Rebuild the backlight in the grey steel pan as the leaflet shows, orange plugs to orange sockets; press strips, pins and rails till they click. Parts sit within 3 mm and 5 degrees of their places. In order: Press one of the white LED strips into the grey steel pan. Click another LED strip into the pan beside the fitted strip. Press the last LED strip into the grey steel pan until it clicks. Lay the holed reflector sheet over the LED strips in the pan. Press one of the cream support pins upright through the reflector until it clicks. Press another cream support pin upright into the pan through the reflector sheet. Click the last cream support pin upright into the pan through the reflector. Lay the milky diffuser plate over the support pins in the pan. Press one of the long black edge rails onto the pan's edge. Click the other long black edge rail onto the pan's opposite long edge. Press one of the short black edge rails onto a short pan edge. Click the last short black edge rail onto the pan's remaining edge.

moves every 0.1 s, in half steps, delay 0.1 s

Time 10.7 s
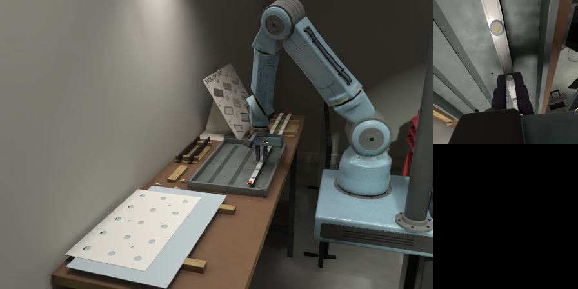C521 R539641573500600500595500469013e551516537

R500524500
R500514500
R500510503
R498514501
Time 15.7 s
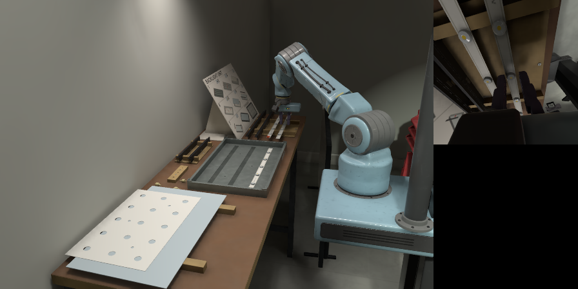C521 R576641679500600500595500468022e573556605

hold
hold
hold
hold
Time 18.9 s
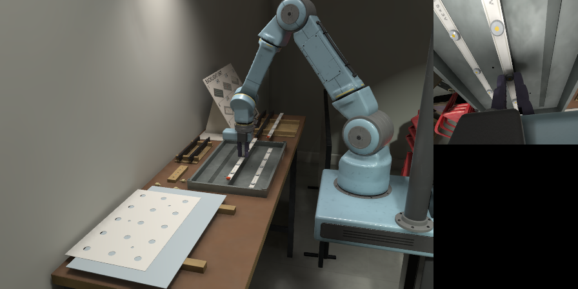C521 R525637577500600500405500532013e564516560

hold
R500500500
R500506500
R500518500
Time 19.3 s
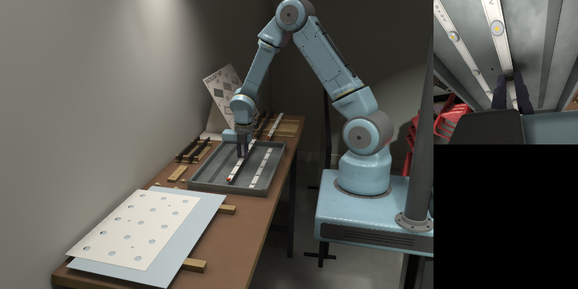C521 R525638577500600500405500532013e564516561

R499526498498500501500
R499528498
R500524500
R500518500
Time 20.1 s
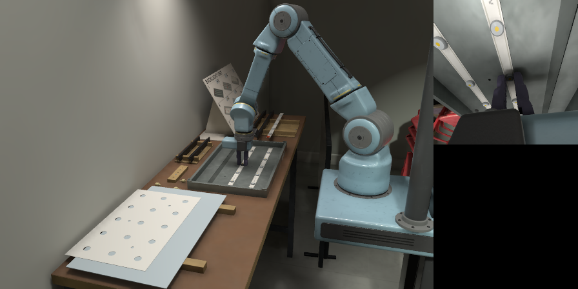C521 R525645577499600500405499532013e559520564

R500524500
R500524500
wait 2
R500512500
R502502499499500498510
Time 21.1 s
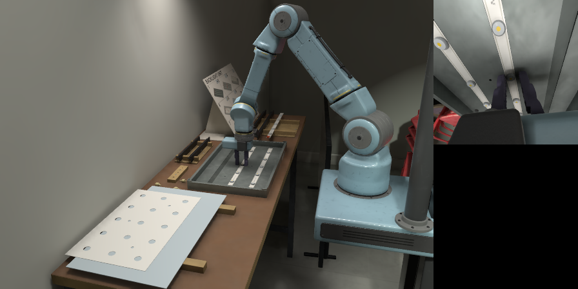C521 R525644576500600499405500532021e560520564

R511450527
R520456553
R528472580
R532486595
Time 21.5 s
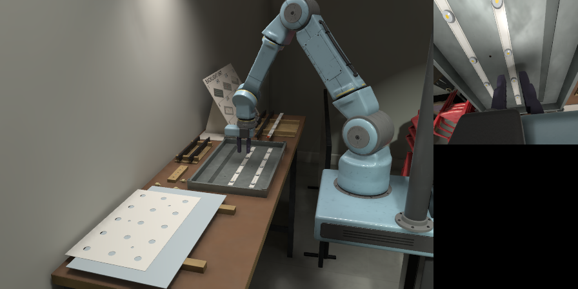C521 R528634585499600500405499532021e568515563

R536494602
R536494602
R534496601
R534496601
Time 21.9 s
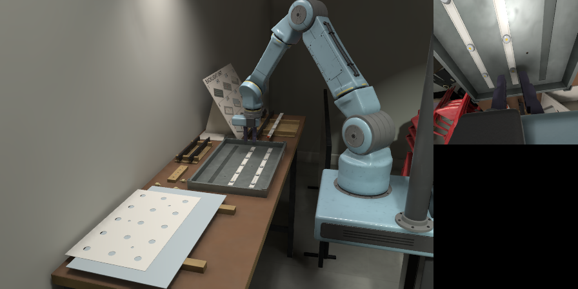C521 R536632607499600499405499532021e576517573

R536494599502500499500
R536494599
R536494602
R536494602
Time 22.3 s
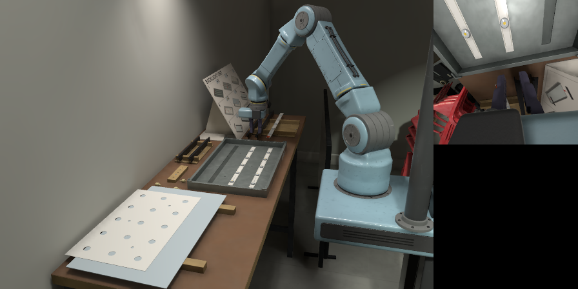C521 R545631632499600500405500532021e584524586

R534494601
R534494601500498500500
R534494601
R533496599
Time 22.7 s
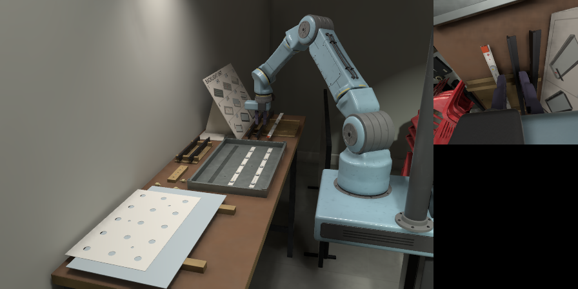C521 R551630652499600499405499531021e588531594

R534496601502500499500
R533494599
R531494593
R527496586
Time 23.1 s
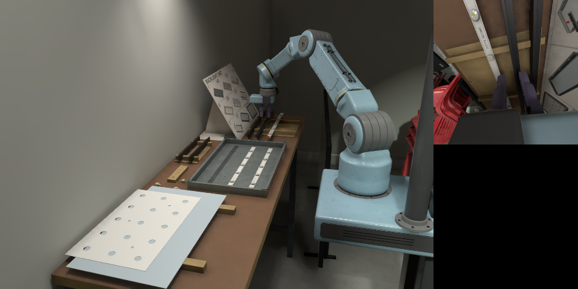C521 R559628674500600500405500531021e591544604

R524502575
R519514559
R513516538
R504508517
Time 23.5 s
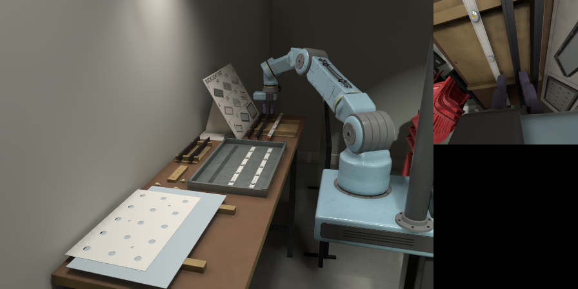C521 R564630689499600500405499531021e590560612

hold
hold
hold
R515516480
R529530459
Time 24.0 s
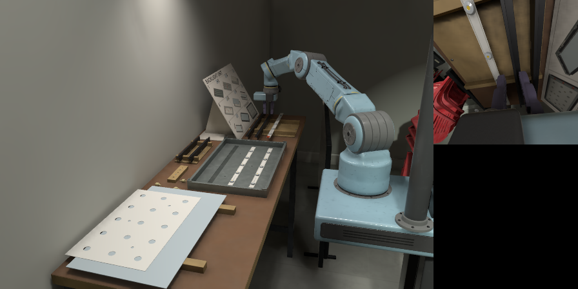C521 R564630690499600500405499531021e590564614

R533534455500502500500
R524534463
R512530480
R502522493
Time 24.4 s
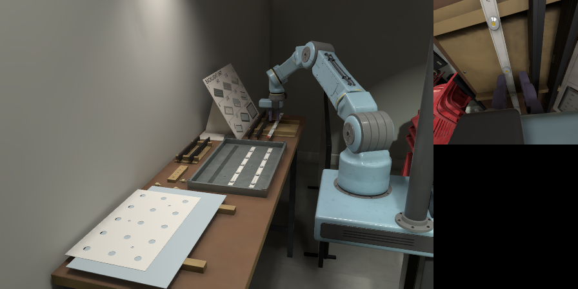C521 R570638681500600500405500532021e596554611

R497514500
hold
hold
R500502500500500500479
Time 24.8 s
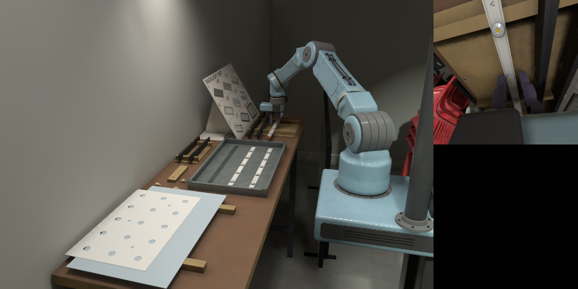C521 R570641680500600500405500532021e596554611

hold
hold
hold
hold
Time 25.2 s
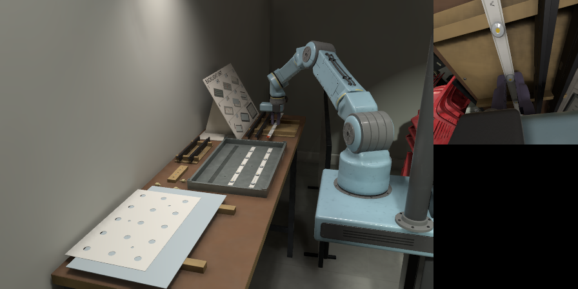C521 R570641680500600500405500532014e596554611

hold
R499488498
R495466494
R482458471
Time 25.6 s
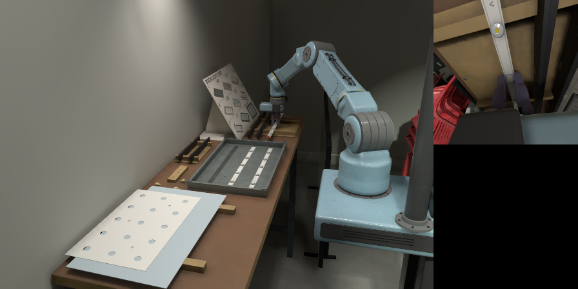C521 R570639680500600500405500532013e596552610

R463472440
R448488419
R443496410
R443500407
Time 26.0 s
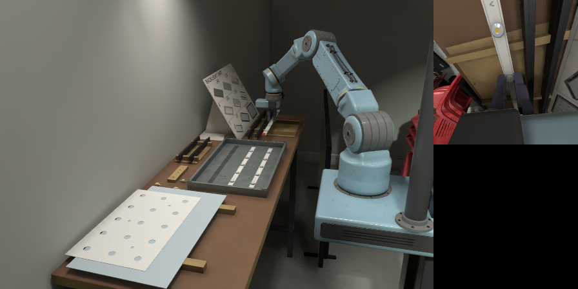C521 R563634669500600500405500532013e594542604

R442500408
R442500408
R442500408
R439500405
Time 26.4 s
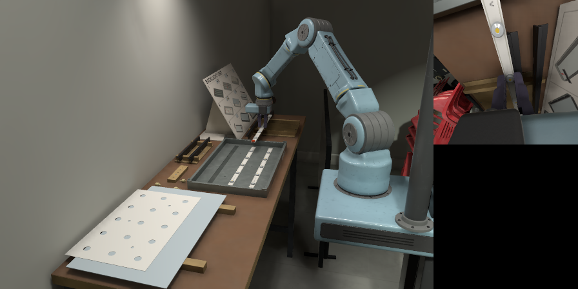C521 R550634648500600500405500532013e587532595

R441500407e457470453
R441500407
R442500408
R441500407
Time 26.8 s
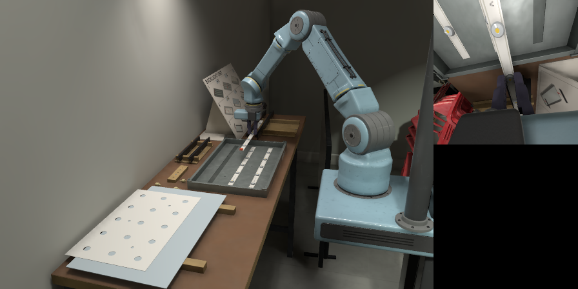C521 R537634627500600500405500532013e578526585

R441500407
R441498407
R442500408
R439500408
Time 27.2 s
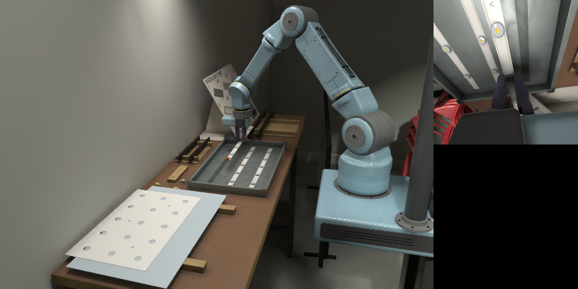C521 R524634607500600500405500532013e569522575

R442500408
R448506419
R461520439
R478524466
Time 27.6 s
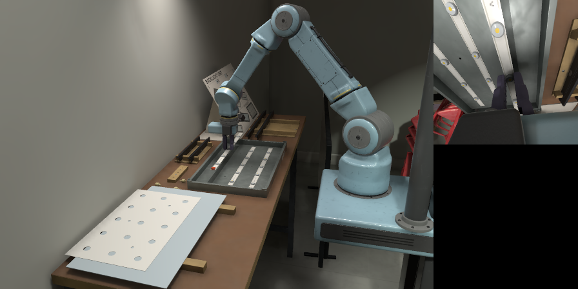C521 R512634587500600500405500532013e560521565

R492512486
hold
hold
hold
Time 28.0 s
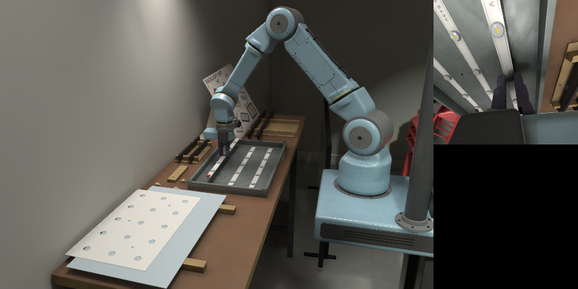C521 R509637582500600500405500532013e557522564

R498514497500500503500
R496526495
R498530497
R499526498
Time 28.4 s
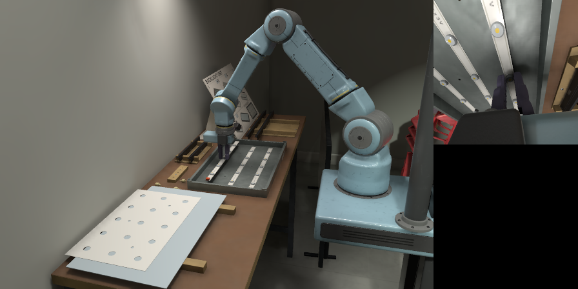C521 R508641582499600499405500532013e555524564

R500520500
R500514500
R500510500
R500512500
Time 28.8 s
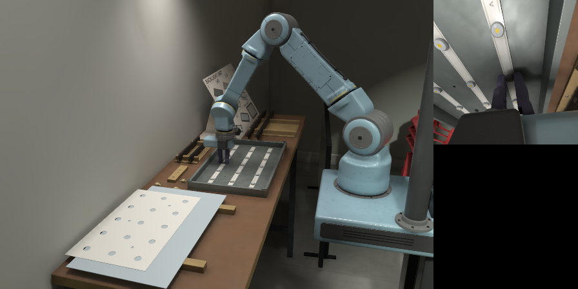C521 R508645582499600500405499532013e553527566

R500518500
R500524500
hold
hold
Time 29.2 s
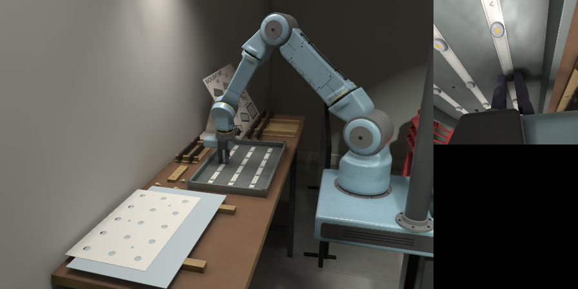C521 R508645582498600500405499532013e553527566

R502512499
R498502501501500502500
R498502501500500500500
hold
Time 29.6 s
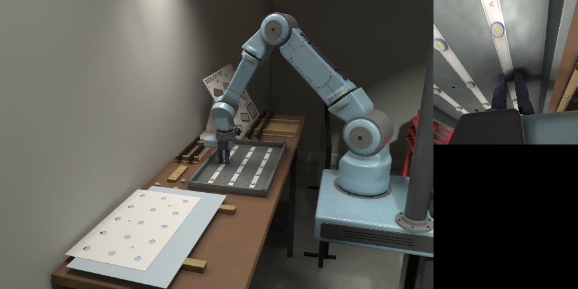C521 R508645582499600500405499532013e553527566

hold
hold
R497500502
R498498501
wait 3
R498500501500500500510
R498498501500500500540
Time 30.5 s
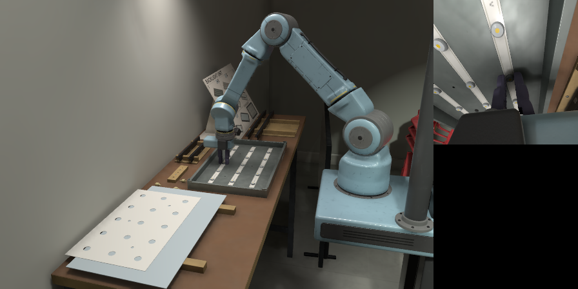C521 R508645582499600500405499532013e553527566

R500480500500500500540
R500460503500500500540
R502450519500500500536
R501452540
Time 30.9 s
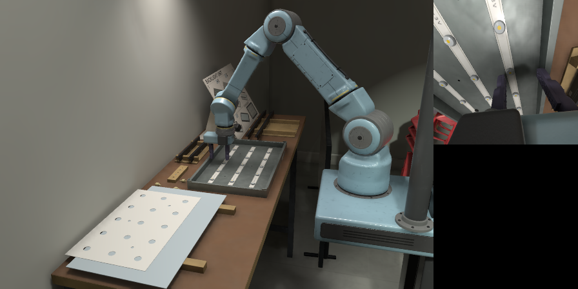C521 R509640582500600499405500532051e555524565

R502464563
R506482575502500499500
R505492583
R504492582
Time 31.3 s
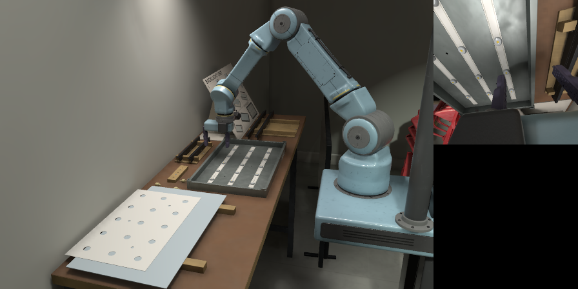C521 R509633596500600500405500532072e560523569

R505490570
R504492556
R502496532
hold
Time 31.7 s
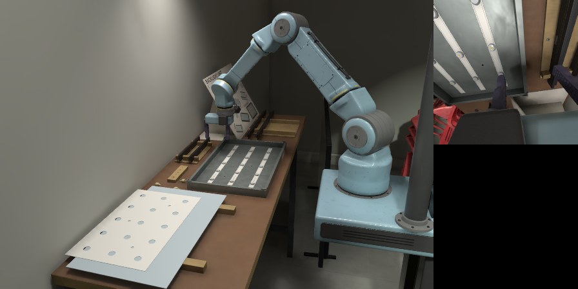C521 R510631611500600500405500532072e563527577

hold
hold
hold
B500502500
B500506500
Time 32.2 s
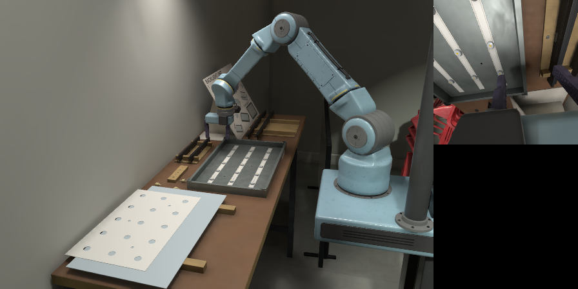C521 R510631611500600500405500532072e563527577

B500513500
B500520500
B500527500
B500533500
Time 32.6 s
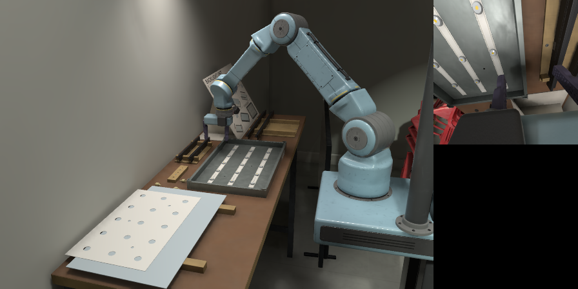C521 R508631606500600500405500532072e561527572

B500539500
B500545500
B500550500
B500555500
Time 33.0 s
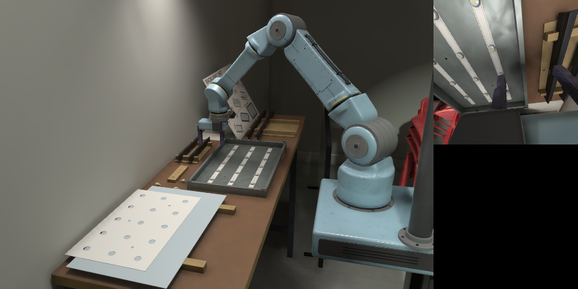C521 R503631590500600500405500532072e556527556

B500558500
B500561500
B500564500
B500567500
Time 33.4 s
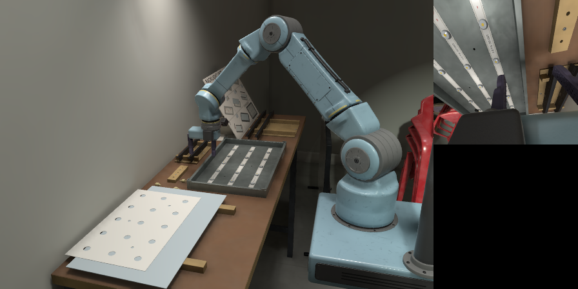C521 R495631566500600500405500532072e548527532

B500568500
B500569500
B500569500
B500569500
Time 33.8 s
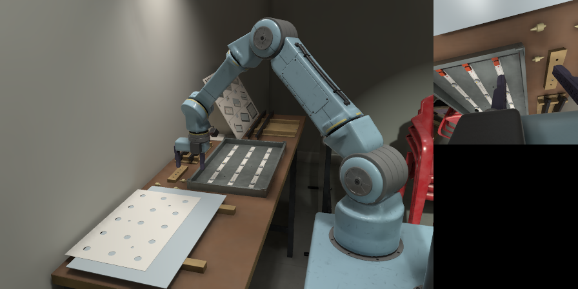C521 R484631534500600500405500532072e536527496

B499568499
B499565499
B500563500
B500560500
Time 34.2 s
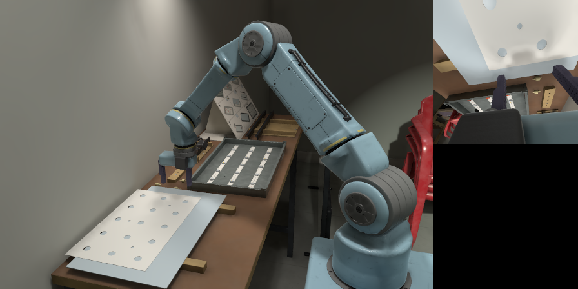C521 R477631509500600500405499532072e530527475

B500556500
B500551500
B500547500
B500541500
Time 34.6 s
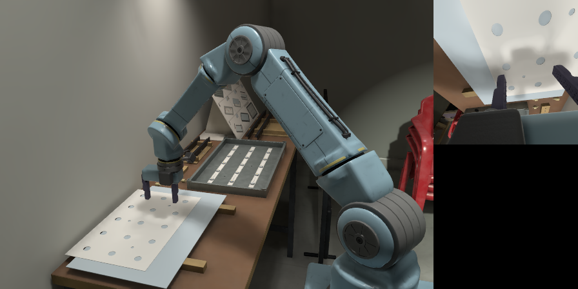C521 R469631485500600500405500532072e522527451

B500536500
B500530500
B500523500
B500516500
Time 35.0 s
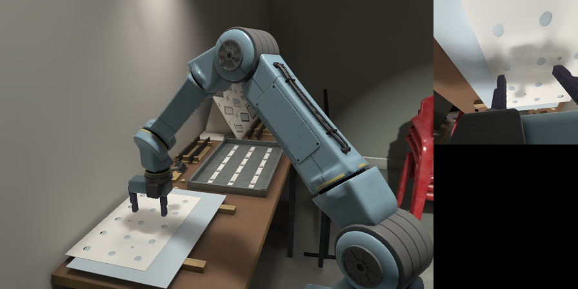C521 R464631470500600500405500532072e517527436

B500509500
hold
hold
hold
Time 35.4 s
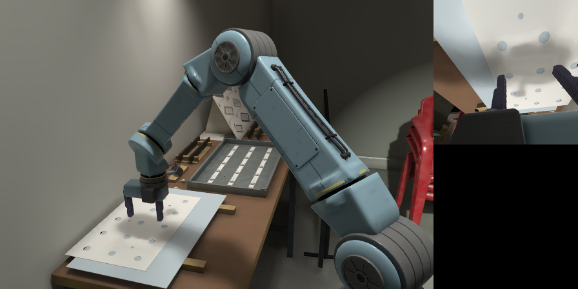C521 R462631465500600500405500532072e515527431

hold
R497518497
R496536495498500501500
R496542495498498501500
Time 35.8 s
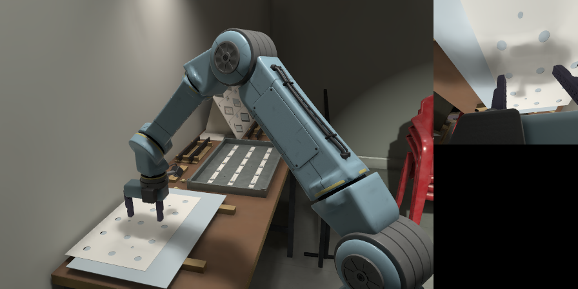C521 R462633465500600500405499532072e515528432

R497532497
R499524498
R500514500
R500506500
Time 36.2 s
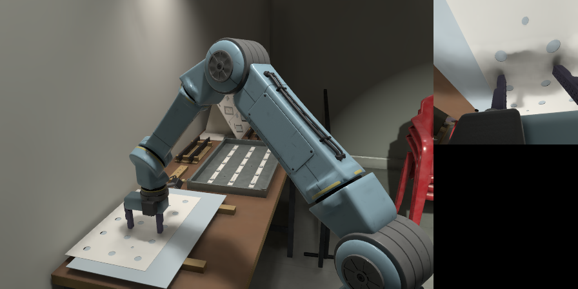C521 R462640464499600500405499531072e512532434

hold
hold
hold
R500502500
R500502500499500498500
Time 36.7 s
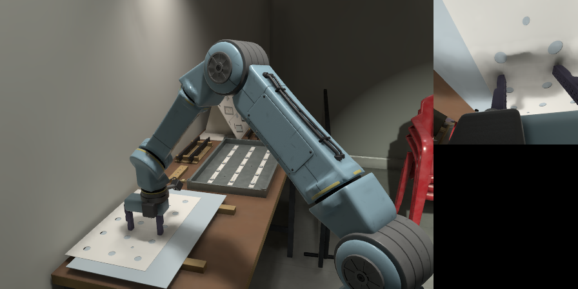C521 R462641465499600500405499531072e512532434

R502504499
hold
R501504492
R504504479
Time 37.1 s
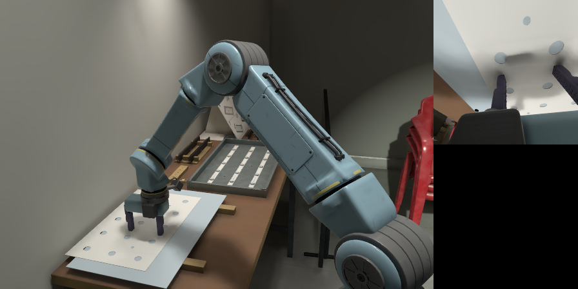C521 R462641464499600499405499531072e512533435

R507502467
R508502463
R507502464
R508502465
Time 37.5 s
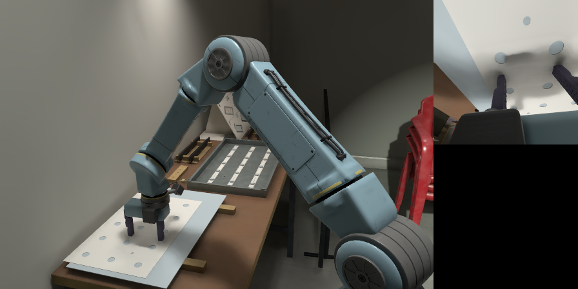C521 R463641458499600499405500531072e512530432

R508502465
R508502465
R507502464
R507502464
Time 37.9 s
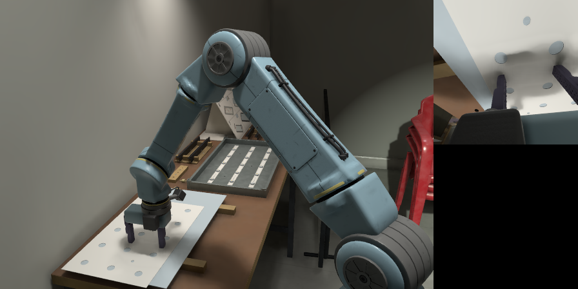C521 R465641450499600499405500531072e512527428

R506502472
hold
hold
hold
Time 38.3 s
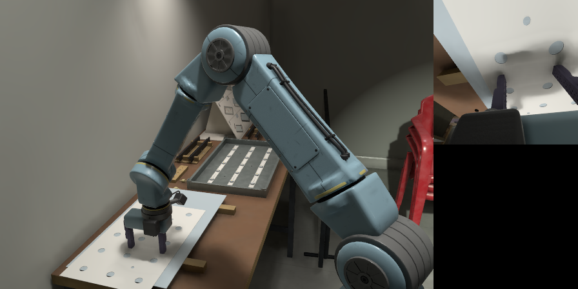C521 R466641446499600499405500531072e511525425

R492472499502500509490
R480444498505502519490
R460434491513504536460
R439444488519508552460
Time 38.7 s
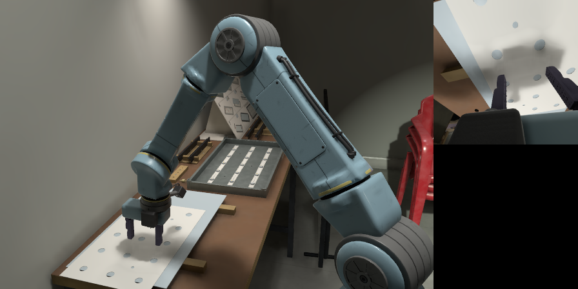C521 R461632445484599505407484532062e517519421

R435464486520510553460
R439482488520512551461
R440492486520514548500
R442494485521516545500e443508438
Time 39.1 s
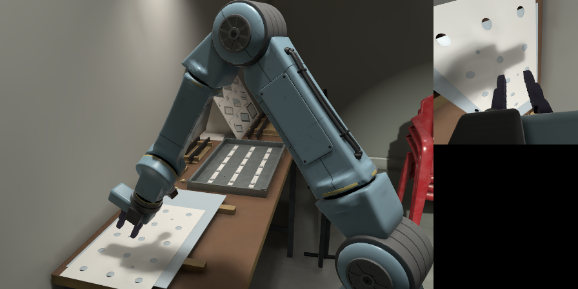C521 R449627442453586519421449535021e517515414

R442494485522520544500e437518443
R443496487524526540500e433526439
R448494486526530536500
R449494482525532531500
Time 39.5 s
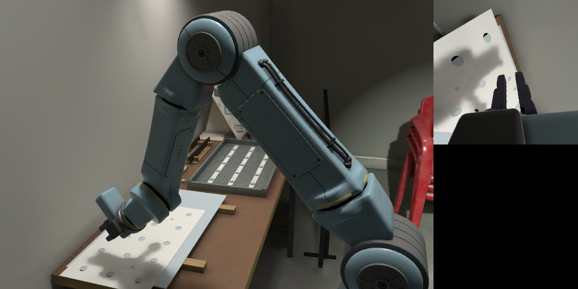C521 R436625439435563542447423535016e504519401

R455494482523534525500
R461494480522540521500
R465494479519542518500
R472496478516542513500
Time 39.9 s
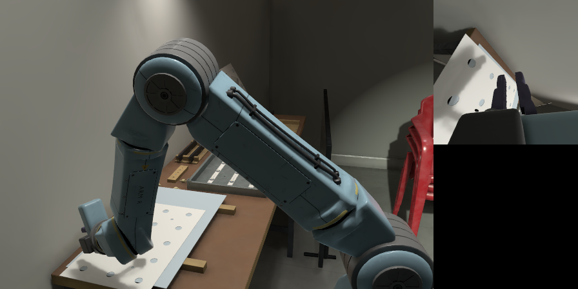C521 R427624435440543568472410532016e489527383

R481502479511542507500e464544426
R485504478508542507500e471542439
R488506479507544505500e474542454
R496512475504544502500e477538480
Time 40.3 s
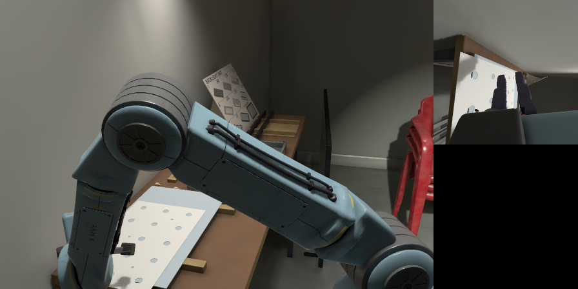C521 R424624431463533587488406531016e482536367

R501516476500546500500e477534503
R507518477498550501500e474538516
R510524471497556500500e472546525
R515526467496558498500e469556525
